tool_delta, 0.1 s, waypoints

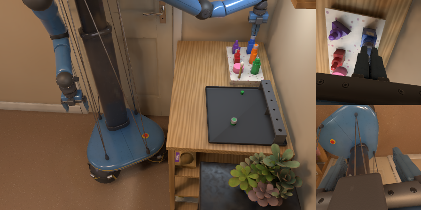R -475 1014 967, -4 99 13, -100 -3 -6, 94. L 505 836 1336, 0 100 0, 99 0 -10, 8. Base. Camera 1821, -3 72 69, 100 5 0

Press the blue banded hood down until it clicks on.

R500500500 L501500504500500500501 B500500500
